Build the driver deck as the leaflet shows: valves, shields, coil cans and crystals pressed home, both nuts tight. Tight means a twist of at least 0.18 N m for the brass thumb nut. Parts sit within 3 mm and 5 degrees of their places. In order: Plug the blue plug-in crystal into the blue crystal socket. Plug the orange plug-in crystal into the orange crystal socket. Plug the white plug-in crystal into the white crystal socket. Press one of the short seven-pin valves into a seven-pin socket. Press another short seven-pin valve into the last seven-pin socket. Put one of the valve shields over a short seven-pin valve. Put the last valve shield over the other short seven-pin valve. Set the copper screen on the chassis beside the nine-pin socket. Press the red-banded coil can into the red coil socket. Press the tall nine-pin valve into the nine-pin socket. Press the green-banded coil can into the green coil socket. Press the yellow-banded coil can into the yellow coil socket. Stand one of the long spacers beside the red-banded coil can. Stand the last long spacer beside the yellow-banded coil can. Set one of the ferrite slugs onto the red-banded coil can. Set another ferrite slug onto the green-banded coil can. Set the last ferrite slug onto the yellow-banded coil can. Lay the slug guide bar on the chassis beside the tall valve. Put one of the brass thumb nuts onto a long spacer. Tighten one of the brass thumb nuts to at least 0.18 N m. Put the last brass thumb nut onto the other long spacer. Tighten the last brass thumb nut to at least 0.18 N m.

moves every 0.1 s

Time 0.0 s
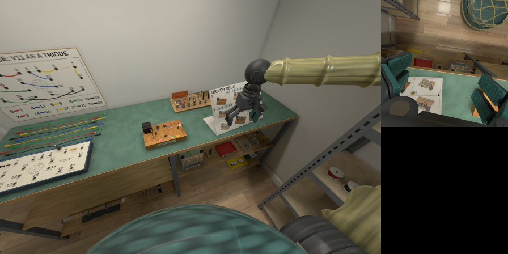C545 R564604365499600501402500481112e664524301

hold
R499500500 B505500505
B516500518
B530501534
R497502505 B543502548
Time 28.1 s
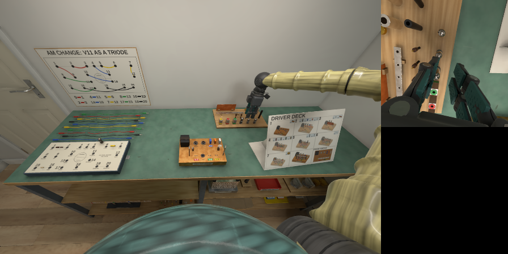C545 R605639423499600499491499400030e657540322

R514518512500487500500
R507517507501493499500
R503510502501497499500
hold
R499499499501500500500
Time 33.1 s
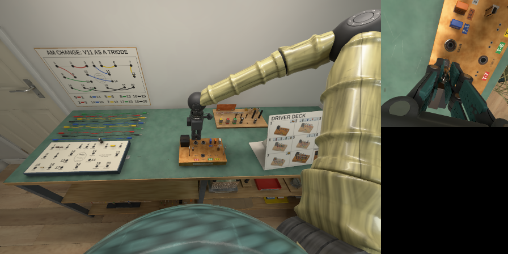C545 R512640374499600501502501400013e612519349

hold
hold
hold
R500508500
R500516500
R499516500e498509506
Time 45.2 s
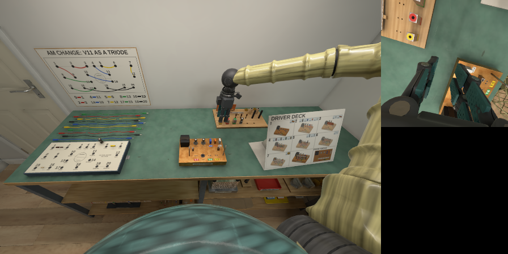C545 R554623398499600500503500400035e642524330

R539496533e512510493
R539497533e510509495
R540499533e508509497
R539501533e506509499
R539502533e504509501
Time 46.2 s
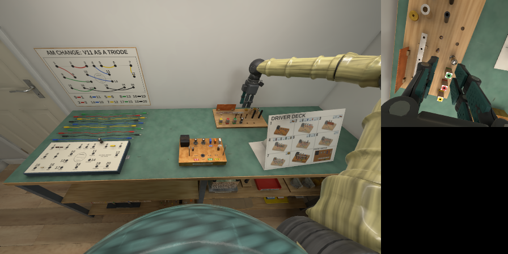C545 R598626435499600500503500400034e648535330

R538512532e493512513
R537515532e492514514
R536518531501501499500e490516516
R532523528e489518517
R527526524501500499500e489519516
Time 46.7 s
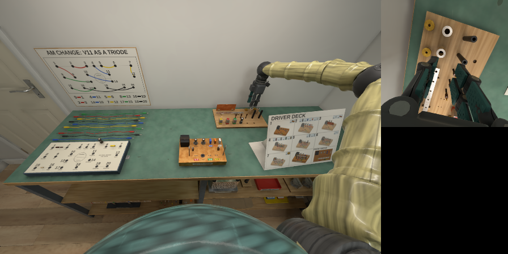C545 R618636451500600500502500400034e643543338

R517524516
R507519507
R501510502
hold
hold
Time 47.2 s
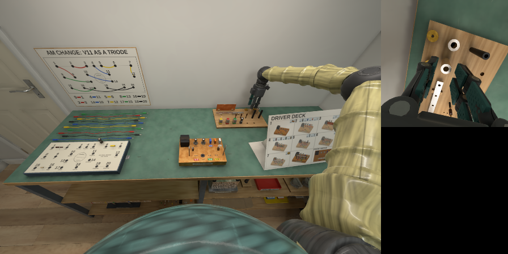C545 R621643454500600500502500400035e640548341

hold
R500509498
R500519497
R500523498
R500520499
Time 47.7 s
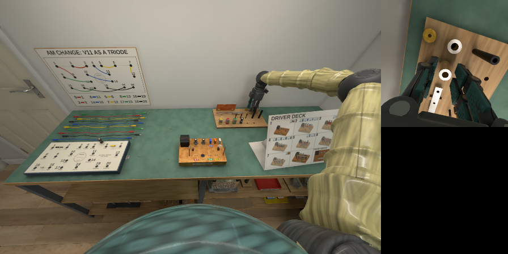C545 R622651454500600500502500400034e640550342

R500511499
R499502499
R499499499
hold
R499500500500500500466
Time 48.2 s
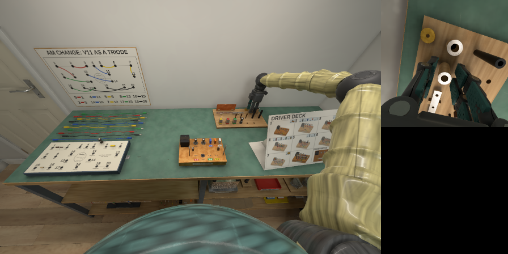C545 R622653454500600501502501400034e640551343

hold
hold
hold
R500497499
R500490499
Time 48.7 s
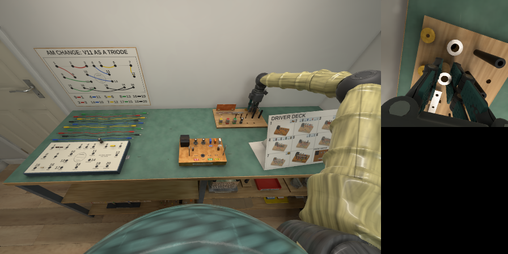C545 R622652453500600500502500400019e640551343

R498480498e505494494
R490468494
R481462487
R472464480
R466469474e510481484
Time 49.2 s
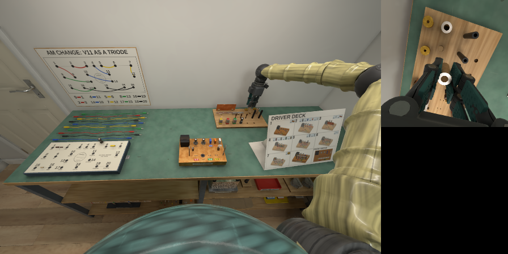C545 R614637448500600501502501400019e644543337

R462474472e510484484
R460479471
R459482470
R458484470
R458486469e502489493
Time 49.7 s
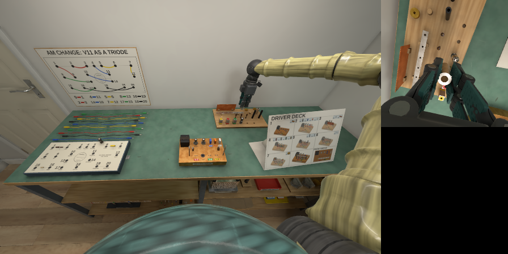C545 R591625431501600501502501400019e647533330

R457487469e501491494
R457489468
R457490468
R457492468e495489500
R456493468e493490502
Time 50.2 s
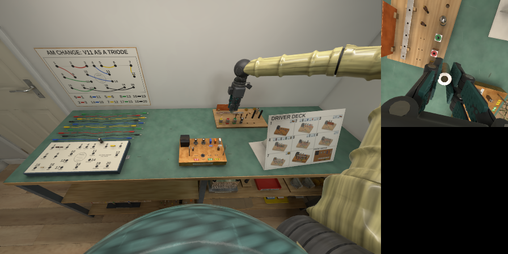C545 R568620414501600501502501400019e645527329

R457494469e490488503
R457495469e488487504
R456496468500500501500e486487506
R455497468e484487508
R456499468e482488509
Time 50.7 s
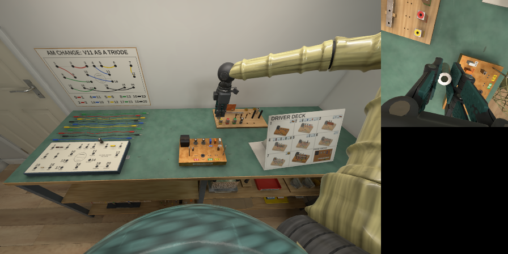C545 R544618397500600501502501400019e638520331

R457501469e478488511
R457503469e476488512
R457504468e474489513
R458508469e473491514
R461511472e472493515
